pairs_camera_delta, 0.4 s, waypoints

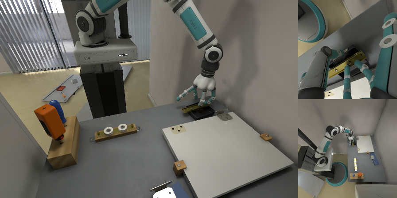R 270 7 739, -1 81 59, 38 55 -74, 42, tips 0 -29 147, 112 -36 129, 17 24 146, -17 23 146, -113 -37 129. Camera 493, 1 -80 -59

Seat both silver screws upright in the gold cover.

position x=+0 y=-1 z=+4 grip=+1 thumb thumb_x=+0 thumb_y=+0 thumb_z=-1 index index_x=+0 index_y=+0 index_z=+0 middle middle_x=+0 middle_y=+0 middle_z=+0 ring ring_x=-1 ring_y=+1 ring_z=+0 little little_x=-1 little_y=+0 little_z=+0
